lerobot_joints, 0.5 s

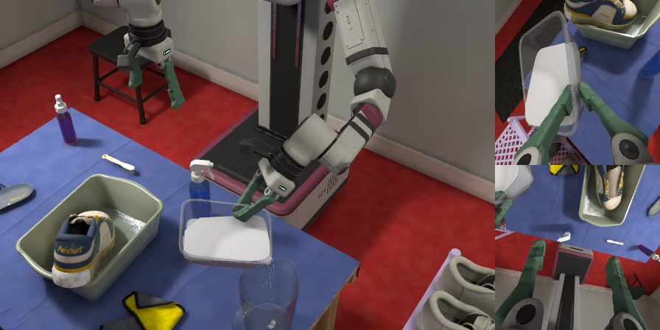R joints 89 -7 30 -164 111 -149, 523 74 407, 0 0 -100, 0 -100 0, 100. L joints 20 40 71 -112 60 -57, 553 304 230, 59 -37 -72, -64 -76 -13, 3. Torso joints 516. Camera 1158 787 1075, -58 -45 -68, -60 80 -1
{"right_j1.pos": 88.8, "right_j2.pos": -7.2, "right_j3.pos": 30.0, "right_j4.pos": -163.8, "right_j5.pos": 110.9, "right_j6.pos": -148.8, "right_grip.pos": 100, "left_j1.pos": 19.8, "left_j2.pos": 39.6, "left_j3.pos": 70.9, "left_j4.pos": -112.0, "left_j5.pos": 60.3, "left_j6.pos": -56.5, "left_grip.pos": 3, "t1.pos": 516.1}

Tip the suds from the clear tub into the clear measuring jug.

{"right_j1.pos": 88.5, "right_j2.pos": -7.2, "right_j3.pos": 30.8, "right_j4.pos": -163.9, "right_j5.pos": 111.4, "right_j6.pos": -148.7, "right_grip.pos": 100, "left_j1.pos": 19.7, "left_j2.pos": 39.8, "left_j3.pos": 70.9, "left_j4.pos": -110.9, "left_j5.pos": 59.5, "left_j6.pos": -56.0, "left_grip.pos": 0, "t1.pos": 516.3}
